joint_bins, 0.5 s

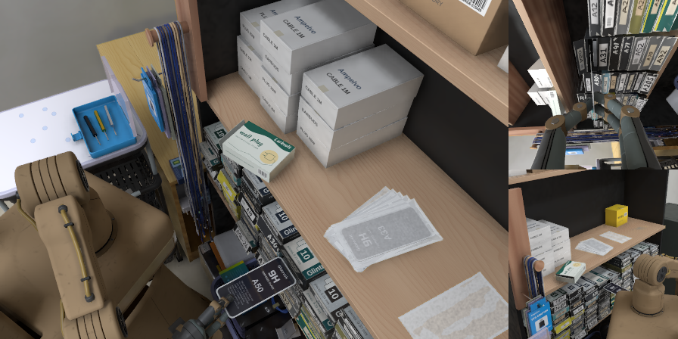R joints 126 104 73 31 110 -33, 132 -254 201, 98 -22 -1, -1 1 -100, 0, tips 0 -5 121, 10 5 122, -10 6 123. Torso joints 378. Camera -132 -469 1029, 54 32 -78, 51 -86 0

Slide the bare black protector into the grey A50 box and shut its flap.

99 125 131 157 124 130 0 128 128 128 128 128 128 128 128 128 128
